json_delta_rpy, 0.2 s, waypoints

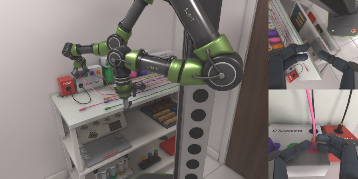R 605 -410 130, 16 -15 -98, 69 72 0, 13, tips 0 -15 128, 12 15 130, -12 15 130. L 171 91 208, -14 -62 -77, 11 76 -64, 21, tips 0 20 130, 12 -18 131, -12 -18 131. Base. Camera 70 847 591, 11 -91 -40, -99 -10 -4

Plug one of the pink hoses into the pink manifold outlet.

{"right": {"position": {"x": 0.1, "y": 0.2, "z": -0.1}, "grip": 0.19, "thumb": {"thumb_x": 0.0, "thumb_y": -7.3, "thumb_z": 1.9}, "index": {"index_x": 0.0, "index_y": 4.7, "index_z": 0.3}, "middle": {"middle_x": 0.0, "middle_y": 4.5, "middle_z": 0.3}}, "left": {"position": {"x": 0.0, "y": 0.1, "z": 0.0}, "thumb": {"thumb_x": 0.0, "thumb_y": 0.2, "thumb_z": 0.1}, "index": {"index_x": 0.0, "index_y": 0.1, "index_z": 0.1}, "middle": {"middle_x": 0.0, "middle_y": 0.1, "middle_z": 0.1}}}
